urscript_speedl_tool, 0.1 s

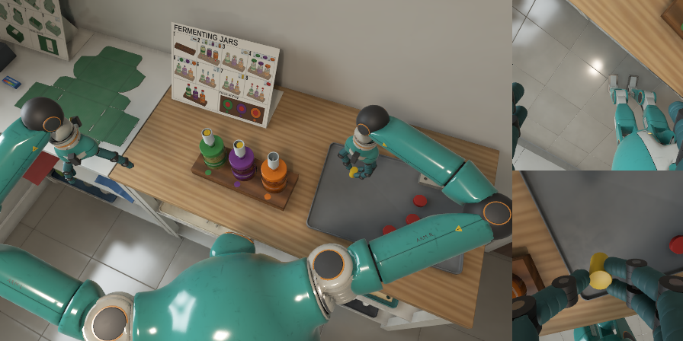R 225 888 452, 1 100 -1, 80 -1 -60, 12, tips 0 -15 145, 12 14 146, -12 15 147. L -453 747 399, 0 100 0, 98 0 19, 126, tips 0 75 145, 12 -74 147, -12 -74 147. Base. Camera 1088, -6 89 46, 100 7 0

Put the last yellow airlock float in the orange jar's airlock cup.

speedl(in_tool([-0.089, -0.208, -0.082, -0.01, 0.01, -0.52]), a=5) # right
rq_move(255) # right
set_thumb([0.000, 0.000, 0.000]) # right
set_index([0.000, 0.000, 0.000]) # right
set_middle([0.000, 0.000, 0.000]) # right
speedl(in_tool([0.000, 0.000, 0.000, 0.00, 0.00, 0.00]), a=5) # left
rq_move(0) # left
set_thumb([0.000, 0.000, 0.000]) # left
set_index([0.000, 0.000, 0.000]) # left
set_middle([0.000, 0.000, 0.000]) # left
set_base([0.000, 0.000, 0.00])
